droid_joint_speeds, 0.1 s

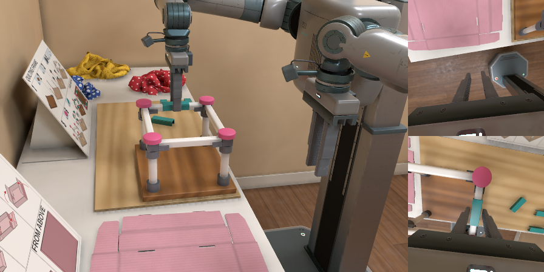R joints 97 22 -93 110 -84 88 -92, 525 -32 169, 0 0 -100, 0 -100 0, 37. L joints 84 95 -64 141 105 -102 47, 313 449 221, 0 0 -100, -2 -100 0, 31. Torso joints 694. Base. Camera 714 1100 640, -21 -87 -45, -97 22 4

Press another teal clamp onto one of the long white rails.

[0.15, 0.23, 0.11, 0.06, 0.20, 0.14, 0.10, 0.71, 0.00, 0.00, 0.00, 0.00, 0.00, -0.01, 0.01, 0.76, -0.001, 0.000, 0.000, 0.00]
